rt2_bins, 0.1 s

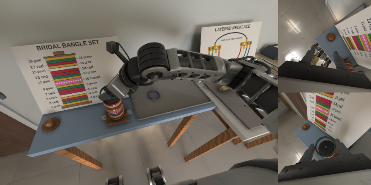R 390 38 180, 40 58 -71, 83 -56 0, 68. L 357 354 227, 0 0 -100, 70 -71 0, 60. Base. Head -11 48. Camera 117 -16 452, 65 -13 -75, -20 -98 0

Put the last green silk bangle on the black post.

0 128 127 123 128 128 128 111 128 128 128 128 128 128 116 128 128 128 128 128
